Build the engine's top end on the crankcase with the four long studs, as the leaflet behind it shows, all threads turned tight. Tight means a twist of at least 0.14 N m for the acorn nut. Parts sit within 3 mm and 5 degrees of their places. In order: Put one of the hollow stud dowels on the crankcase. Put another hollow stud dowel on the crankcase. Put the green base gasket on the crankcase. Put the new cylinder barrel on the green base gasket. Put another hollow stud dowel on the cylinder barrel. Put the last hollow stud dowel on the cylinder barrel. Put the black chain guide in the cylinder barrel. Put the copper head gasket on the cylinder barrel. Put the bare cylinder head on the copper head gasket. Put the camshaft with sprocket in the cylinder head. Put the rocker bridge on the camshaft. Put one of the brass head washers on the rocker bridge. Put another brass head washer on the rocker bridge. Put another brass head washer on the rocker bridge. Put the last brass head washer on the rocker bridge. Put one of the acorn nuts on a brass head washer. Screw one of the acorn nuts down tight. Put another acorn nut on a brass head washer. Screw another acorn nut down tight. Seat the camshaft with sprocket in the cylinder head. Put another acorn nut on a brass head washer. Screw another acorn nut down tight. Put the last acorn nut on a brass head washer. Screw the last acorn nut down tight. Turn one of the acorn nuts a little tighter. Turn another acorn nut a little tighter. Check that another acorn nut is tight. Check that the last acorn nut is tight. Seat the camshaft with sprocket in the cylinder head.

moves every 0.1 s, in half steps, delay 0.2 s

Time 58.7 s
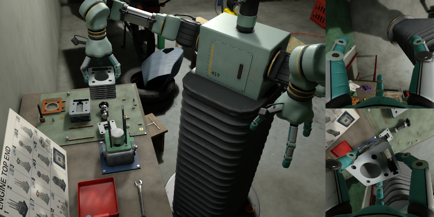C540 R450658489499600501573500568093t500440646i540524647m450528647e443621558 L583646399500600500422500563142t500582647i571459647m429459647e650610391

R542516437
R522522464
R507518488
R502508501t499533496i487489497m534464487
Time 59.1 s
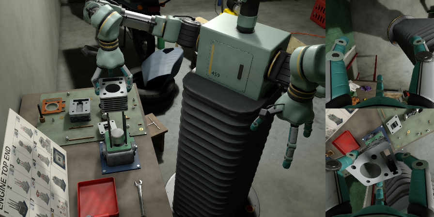C540 R460660474500600501573499568093t500440646i540524647m450528647e441619540 L584647399500600500422500563142t500582647i571459647m429459647e650610391

R501500503t499533496
Rt499533496i488488497
Rt499533496m534465488
Rt499533496
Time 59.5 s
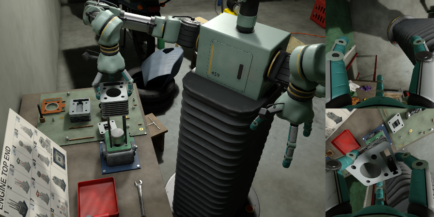C540 R460663474500600500573500568093t500440646i540523647m450528647e440621538 L584646399500600500422500563142t500582647i571459647m429459647e650610391

Rt499533496m535464487
Rt499533496
Rt499533496
Rt499533496m534464487
Rt499533496i488488497
R503492502t499533496
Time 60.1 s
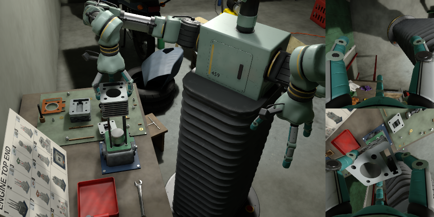C540 R460663474500600500573500568093t500440646i541523647m451528647e440622538 L584647399500600500422500563142t500582647i571459647m429459647e650610391

Rt499533496
Rt499533496m535464487
Rt499533496
Rt499533496
R503494502498500499500t499534496m534465487
R502498504t499534496i488488497
R502500504498498499500t499534496
R502504504t499534496m534464487
R502504504496498500500t499534496
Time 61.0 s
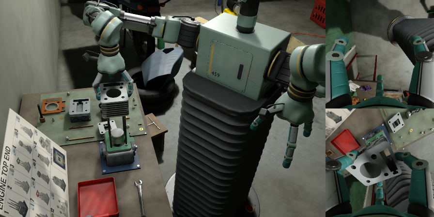C540 R461664474501600500573499568093t500440646i541523647m451528647e440622539 L584647399500600500422500563142t500582647i571459647m429459647e650610391

R504506505496498500500t499534496
R502504504t499534496
R503506502t499534496
R503504502t499534496
